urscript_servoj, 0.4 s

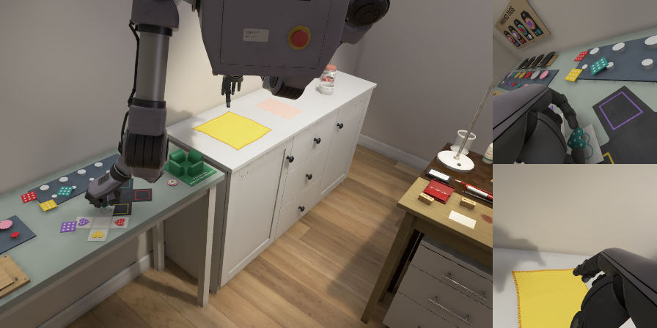R joints 28 -15 59 161 51 -170, 623 -14 195, 0 0 -100, 100 0 0, 96, tips 15 -12 123, 26 105 124, 5 106 125, -16 106 122, -40 102 103. L joints -28 6 79 -37 -61 120, 161 416 24, 3 0 -100, 10 -99 0, 14, tips 15 -26 108, 22 -64 109, 5 -44 64, -12 -42 58, -28 -39 52. Torso joints 777. Base. Camera -855 189 872, 82 -17 -55, -14 -98 10
servoj([0.4866, -0.2535, 1.0289, 2.8172, 0.8908, -2.9743]) # right
rq_move(0) # right
set_thumb([0.015, -0.012, 0.123]) # right
set_index([0.026, 0.105, 0.124]) # right
set_middle([0.005, 0.106, 0.125]) # right
set_ring([-0.016, 0.106, 0.122]) # right
set_little([-0.040, 0.102, 0.103]) # right
servoj([-0.4945, 0.0968, 1.3833, -0.6462, -1.0648, 2.0957]) # left
rq_move(219) # left
set_thumb([0.015, -0.026, 0.108]) # left
set_index([0.022, -0.064, 0.109]) # left
set_middle([0.005, -0.044, 0.064]) # left
set_ring([-0.012, -0.042, 0.058]) # left
set_little([-0.028, -0.039, 0.052]) # left
set_torso([0.777])
set_base([0.000, 0.000, 0.0000])

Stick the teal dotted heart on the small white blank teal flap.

servoj([-0.4913, 0.0958, 1.3776, -0.6382, -1.0699, 2.0981]) # left
rq_move(255) # left
set_thumb([0.016, -0.029, 0.107]) # left
set_index([0.022, -0.060, 0.108]) # left
set_ring([-0.011, -0.041, 0.058]) # left
set_little([-0.027, -0.039, 0.052]) # left
